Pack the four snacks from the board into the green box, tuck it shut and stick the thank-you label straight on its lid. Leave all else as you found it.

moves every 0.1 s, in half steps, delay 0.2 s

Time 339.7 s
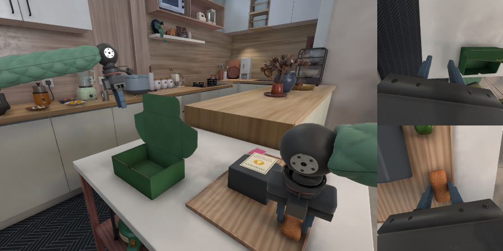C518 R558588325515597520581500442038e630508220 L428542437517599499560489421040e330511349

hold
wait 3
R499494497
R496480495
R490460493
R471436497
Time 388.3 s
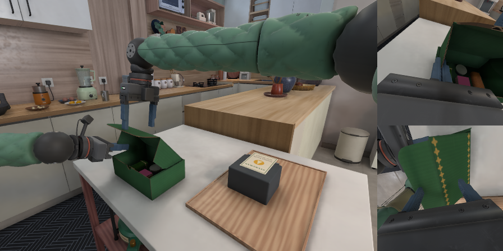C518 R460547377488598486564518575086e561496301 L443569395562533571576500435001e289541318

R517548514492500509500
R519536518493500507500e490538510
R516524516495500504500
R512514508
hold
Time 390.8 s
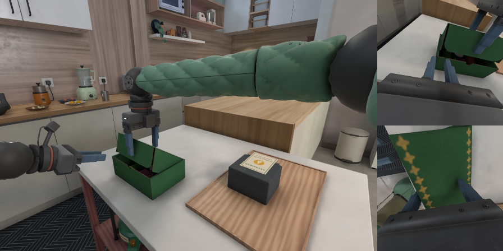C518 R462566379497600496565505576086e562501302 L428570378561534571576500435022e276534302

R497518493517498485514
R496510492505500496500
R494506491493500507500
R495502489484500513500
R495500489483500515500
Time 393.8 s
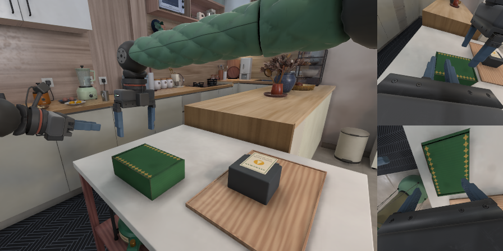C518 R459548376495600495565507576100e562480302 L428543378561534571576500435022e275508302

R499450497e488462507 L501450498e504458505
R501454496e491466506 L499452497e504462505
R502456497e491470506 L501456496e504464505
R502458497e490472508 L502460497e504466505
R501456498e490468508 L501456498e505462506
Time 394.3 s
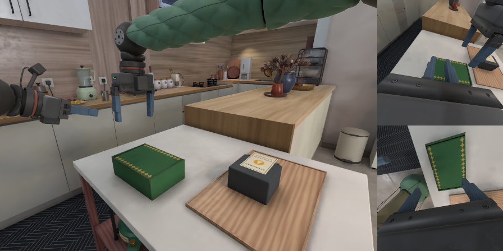C518 R459537376495600495565507576100e562469302 L428532378561534571576500435022e275497302

R501452498e488462507 L501452498e504458505
R502456497e491468506 L499456497e504462505
R501458496e488470507 L502456497e504466505
R499460497e488470507 L501458498e505466506
R501460498e488472507 L502460497e505466506
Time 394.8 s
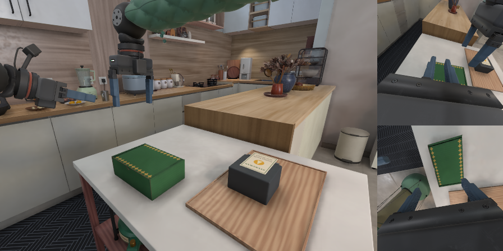C518 R459526376495600495565507576100e562458302 L428521378561534571576500435022e275486302

R502462497e490476508 L499464497e504468505
R502458497e490472508 L502458497e504466505
R499458497e488468507 L501458498e505462506
R499466497e487472508 L502466497e505466506
R502478497e487484508 L501478496e505478506
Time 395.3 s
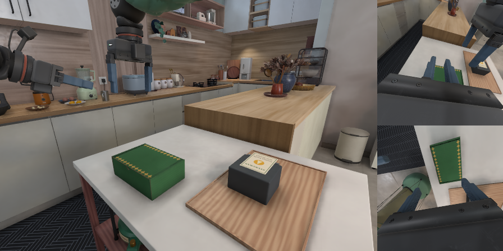C518 R459517376495600495565507576100e562448302 L428512378561534571576500435022e275477301

L501488496
R502496497 L501494498
hold
hold
hold
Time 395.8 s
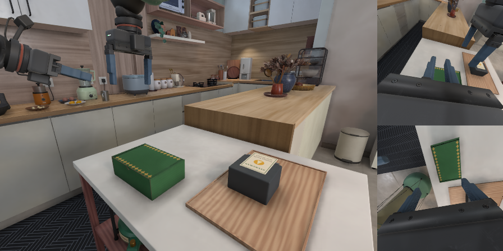C518 R459512376495600495565507576100e562443302 L428507378561534571576500435022e275471302

hold
B503502495
B509507483
B516513469
B523518457
B528521449
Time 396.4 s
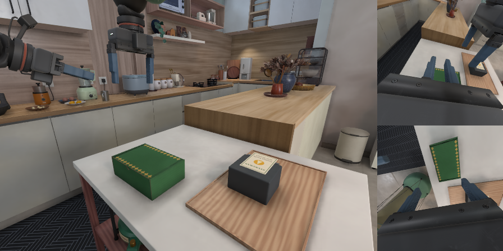C518 R462511376495600495566507575100e564443301 L431507379563534570575500433022e277471307

B531523442
B532524440
B530522444
B527520450
B521516460
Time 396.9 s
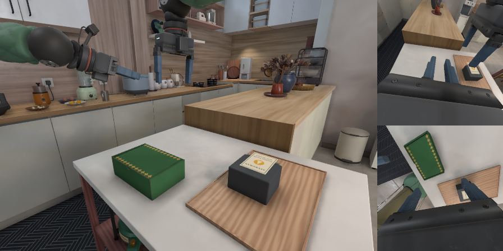C518 R492513387494600495579507561100e578443294 L462508395574534558561500421022e298471351

B515511472
B508505486
hold
hold
hold
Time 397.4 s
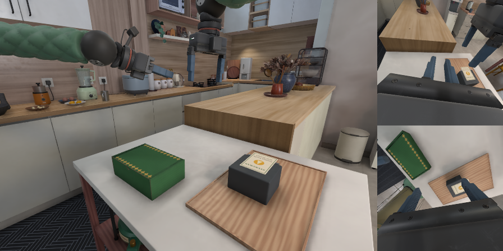C518 R514512390494600496586507551100e588443287 L485507402581534548551500414022e316471379

hold
hold
R500506486500510500460 L516512498493506503513
R495512468501520498460 L532524495486514507500
R494520448501530498460 L552538494479524510500
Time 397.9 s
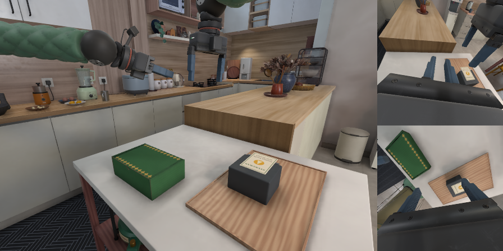C518 R513512390494600496586507551100e588443287 L485507402581534548551500414022e316471379

R493524439499538497460 L561548496472528513500
R493526439498540499464e517506482 L563550497471530511500
R492526444498538499500e511502488 L557546498473528511500
R492524448499534497500e510504490 L551542496476524510500
R490520450499532497500 L548540494476524510500
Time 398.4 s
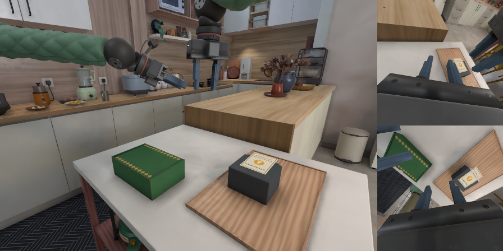C518 R512518379495600498596505526036e593443282 L497518401585548523534486407035e326473386

R493520449501532498500 L549538495476524510500
R495522451500532500500 L548538494476522510500e571514534
R493522449500532500500 L551538493476524510500e575546529
R492526444499536497500 L556546492472528513500e587566528
R490532433499544497500 L566556492467534514500
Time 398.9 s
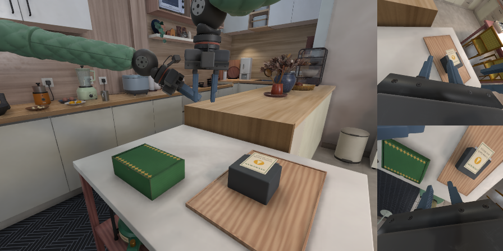C518 R510525366496600499600504497036e597443276 L510529402582557494516468407035e342472395

R488538422499552497500 L579562486461538515500
R492540419499554497500e515512481 L586562481460540516500e652594521
R492536427499550497500 L584560472460540516500e662590514
R491528436499544497500 L578558466460540516500e671582505
R492522448498532499500 L575556464460540516500e678572495
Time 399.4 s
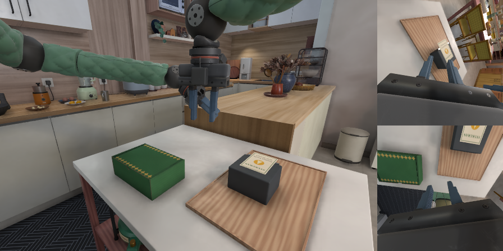C518 R508534350498600500591501458036e601444271 L528544400567559454495442419035e369489401

R493512464500522500500 L571554463460540516500e684566482
R496508478500514500500 L567554466462540517500e686560469
R498502489 L566552467464538517500e692554456
L559546470468534515500
L552540473469532513500
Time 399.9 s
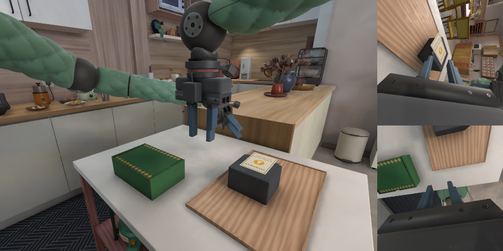C518 R506540339500600500576500436036e603445268 L547559392535541416481415450035e411506399

L541532479475526512500
L528522483483518508500
L517512490491512506500
hold
hold
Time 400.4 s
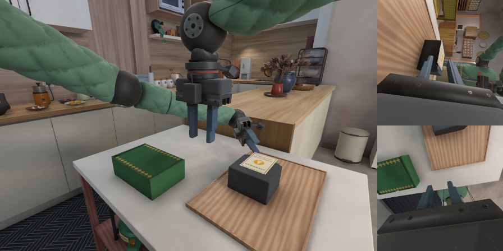C518 R506540338500600500576500435036e603445269 L560570387508520402481404478035e448516386

hold
L499496497500500500500
hold
hold
L497496483
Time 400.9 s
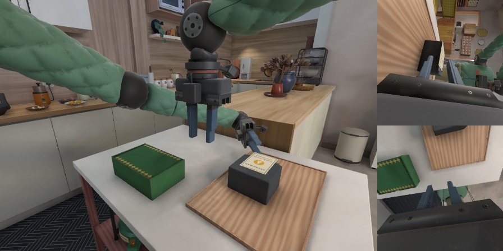C518 R506540338500600500576500435036e603445268 L561571386505519402482404480035e452516384

L497496469
L499496458
L501496455e507506493
L502496458
L501496467
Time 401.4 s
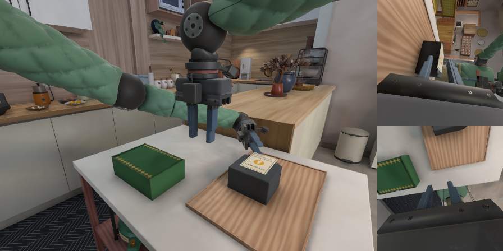C518 R506540338500600500576500435036e603445268 L561570383505519402482404481035e449517384

L500498478
L500498490
hold
L499496497500498500465
hold
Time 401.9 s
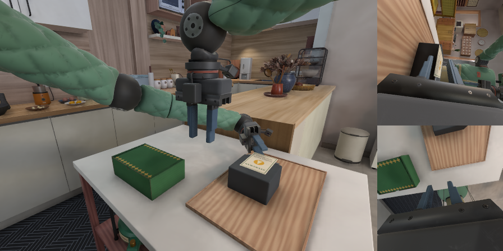C518 R506540338500600500576500435036e603445268 L561570375505519402482404481035e446518385

hold
hold
hold
hold
L503482499
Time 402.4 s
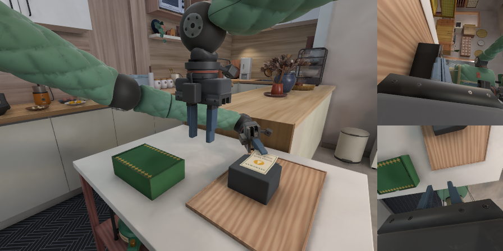C518 R506540338500600500576500435036e603445268 L561570375506518402482404481000e445518386

L505464503
L509442508501496498500
L507436507500488500500
L502442504500472500500e448520508
L497454501499454502500e408554503
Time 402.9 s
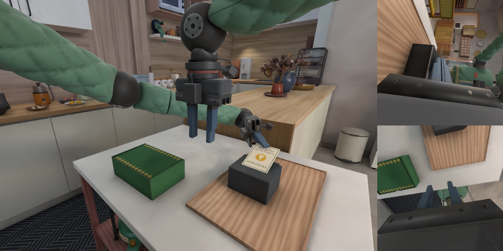C518 R506540338500600500576500435036e603445269 L563563376508519402482404480000e444516387

L491470499497444501500e385578492
L487474498496442499500e383566491
L479480498496440499500
L471484497497438501500
L461490493497440501500
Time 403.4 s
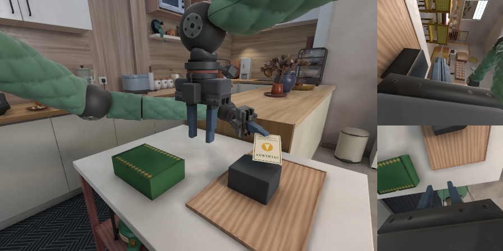C518 R506540338500600500576500435036e603445268 L561553376547517413492403476000e418526389

L452492492496440499500e371516487
L444492493497440498500e373506484
L438496492497440498500e380500481
L434498491497440498500e387490481
L431500492498442499500
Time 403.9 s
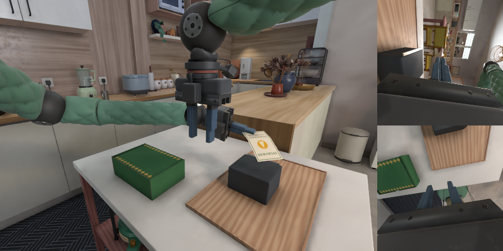C518 R506540338500600500576500435036e603445268 L551551376582516445504403477000e382530387

L425498493499440497500
L422498490498442496500
L417500490498440496500e440450503
L417498494498440499500e452480489
L417502494498440499500e456512475
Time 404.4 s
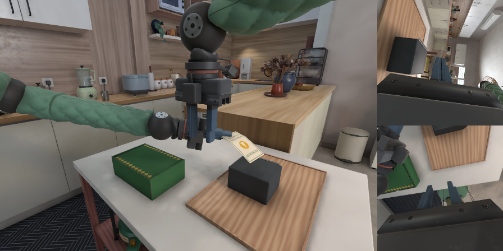C518 R506540338500600500576500435036e603446268 L530552374599513498513402485000e355519386

L416506496498440499500e463528470
L415504498499440497500e474534470
R498498499 L413504499499440497500e481538470
R490500510 L412504498501440496500e490546469
R478502529 L412504498501440496500e498552467
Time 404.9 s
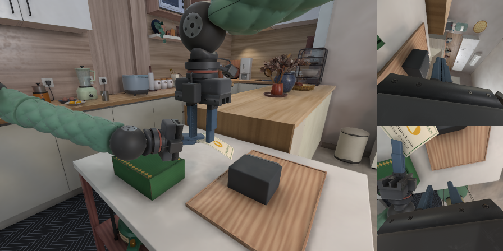C518 R506540338500600500576500435036e603446268 L508553373587513548517402495000e343519381

R461510553 L411508500501440496500e504556466
R445514574 L410508501502438497500e510558468
R432516589 L408508503502438497500
R429516597 L410508501502440497500
R428516599e417528586 L411508500502440497500
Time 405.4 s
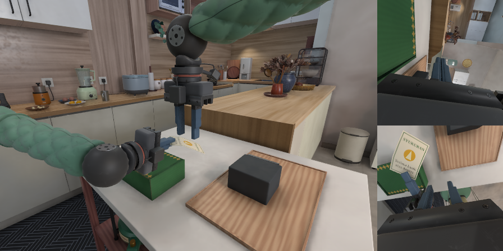C518 R497542351500600499576500435036e596448279 L485555373552511585515401503000e340530373

R428516596 L415508498502440497500e506574441
R430514593 L422508498502446497500e496584420
R438512584 L433506496501456498500e490578416
R450510570 L452504496501466498500e494560433
R459508557 L468502498501476498500e500540454
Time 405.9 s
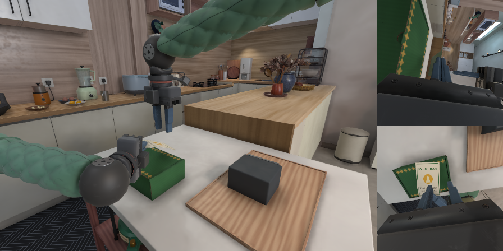C518 R479547376500600499576500435036e575454300 L463558373507509599510401509000e341546360

R470506540 L484500499503488499500
R479504527
R489500512
L502496497500498500500
hold
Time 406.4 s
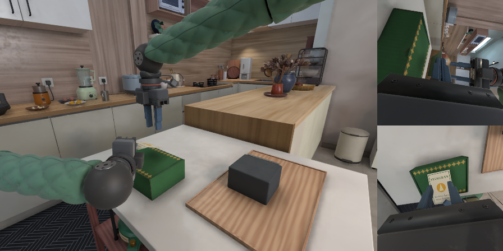C518 R470550388500600500576500435036e562458309 L456559373492509599508401509000e340555349

hold
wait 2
R502496497
L501498498
hold
hold
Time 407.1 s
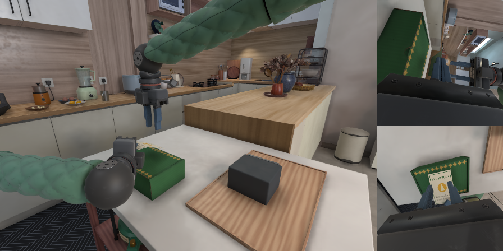C518 R470550389500600500576500435036e562459309 L457559373491509599508401510000e340555349

hold
R499512497 L499508497e495506489
R499532497 L499520497e492514476
R499558497 L498532496e488524461
R501574498 L498536496e489530452
R499578497 L499536494e490528454
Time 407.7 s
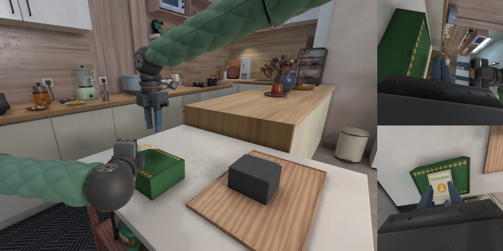C518 R470553388500600500576500435036e562460309 L457561373492509599508401510000e339557347

R499566497 L501528496e493520464
R499548497 L502514497e497516472
R501532498 L502502501e500514478
R502524497 Le501508488
R499520497
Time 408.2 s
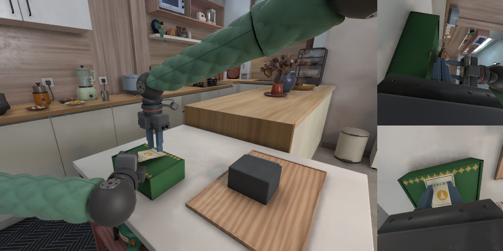C518 R470571388500600500576500435036e559471310 L457569373492509599508401510000e337563336

R499510497
L502498497
hold
hold
L501498498
